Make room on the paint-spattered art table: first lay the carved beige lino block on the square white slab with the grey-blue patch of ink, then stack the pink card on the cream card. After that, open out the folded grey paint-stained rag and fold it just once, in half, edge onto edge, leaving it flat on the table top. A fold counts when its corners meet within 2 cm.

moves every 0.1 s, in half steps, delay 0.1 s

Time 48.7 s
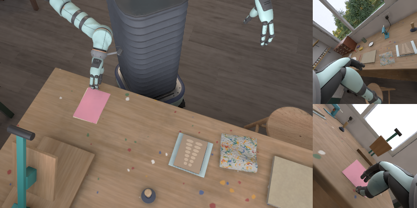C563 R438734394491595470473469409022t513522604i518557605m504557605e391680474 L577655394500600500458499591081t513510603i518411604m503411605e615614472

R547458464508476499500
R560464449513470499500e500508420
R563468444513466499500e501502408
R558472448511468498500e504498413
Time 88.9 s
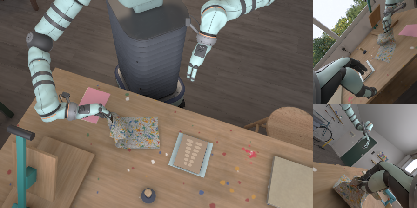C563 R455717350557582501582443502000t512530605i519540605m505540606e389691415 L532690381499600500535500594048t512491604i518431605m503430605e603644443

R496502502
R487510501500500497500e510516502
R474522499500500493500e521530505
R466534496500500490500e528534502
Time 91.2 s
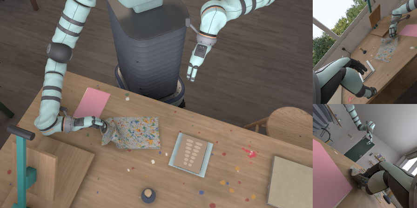C563 R446739348564577501577436502004t513531604i519547605m504548605e403704414 L532691381499600500535500594048t512491604i518431605m503430605e603644443

Rt500490501i499503500m499503500
Rt500489501
hold
Rt500489502
Rt500483502i500505500m500505500
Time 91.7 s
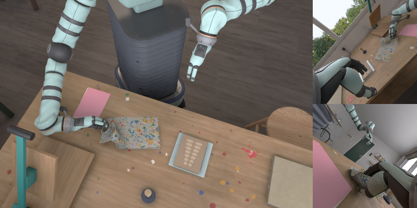C563 R446739348564577501577436502017t513526603i518556605m503556605e403704414 L532690381499600500535500594048t512491604i518431605m503430605e603644443

R496496502t500479501i500507500m500508500
R489494502t500477501
R482492502t500477501
R479488502499500504500t499477500i500503500m500503500
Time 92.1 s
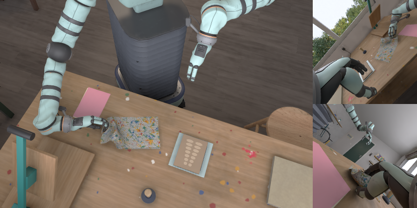C563 R444737348564577501577436502033t514517603i518563605m503563605e402704414 L532690381499600500535500594048t512491604i518431605m503430605e603644443

R479478502501500513500t499474499i500507500m500507500
R479466502500500524500t499477498
R482452502499500536500
R488446504499500540500t500506501
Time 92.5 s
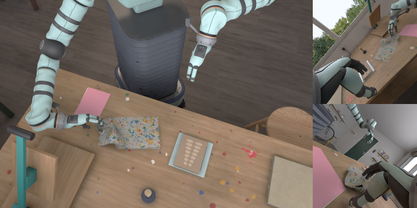C563 R439731347549587501587451502064t513493603i518569606m503570605e395699416 L531690381500600500535500594048t512491604i518431605m503430605e603644443

R494456505498500530500t500514502
R498472503499500519500t500515502
hold
R499496502500500503500t500505500
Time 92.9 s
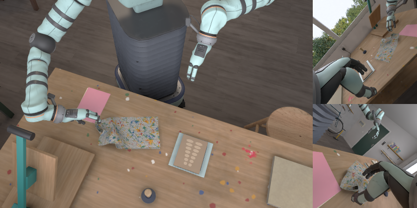C563 R437726348534594500594466502052t513506605i518569605m503570605e390694416 L532690381499600500535500594048t512491604i518431605m503430605e603644443

hold
hold
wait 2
R502494504
hold
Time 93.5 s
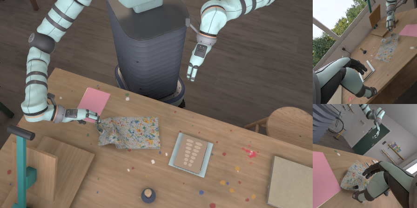C563 R437726348534594500594466502048t513509605i518569605m503570605e390693416 L532690381499600500535500594048t512491604i518431605m503430605e603644443

hold
R517498500500498503500t500498500i500502500m501502500
R537500499500498507500t500492500i500508500m501507500
R564502496498500513500t500488500i500512500m500511500
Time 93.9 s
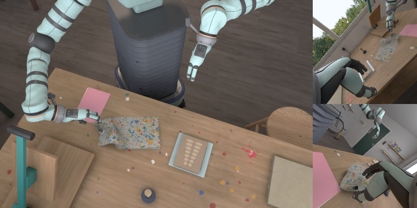C563 R439726348533594501594467502049t513509605i518570605m503570605e390693415 L532690381500600500535500594048t512491604i518431605m503430605e603644443

R588506493499500519500
R603506491498500523500
R609506490497500525500
R609508490498500523500e564508450
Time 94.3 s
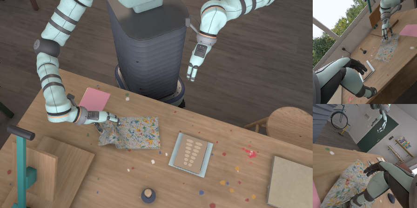C563 R456728346519598501598481503071t513498605i518581606m503581605e397695409 L532690381500600500535500594048t512491604i518431605m503430605e603644443

R605510493500500522500e571508450
R587512494499500516500e565506460
R564516496498500510500
R540514499498500506500
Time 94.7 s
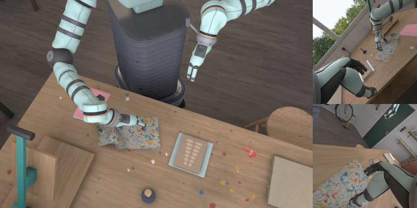C563 R477731344503600500600497503072t513497605i518581606m503581605e411696399 L532690381499600500535500594048t512491604i518431605m503430605e603644443

R519510501
R508502503
hold
hold
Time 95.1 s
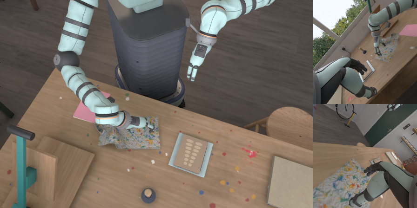C563 R483734343500600500600500503072t513497605i518581606m503581605e415697397 L532690381499600500535500594048t512491604i518431605m503430605e603644443

hold
hold
hold
R499498502
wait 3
R500508503
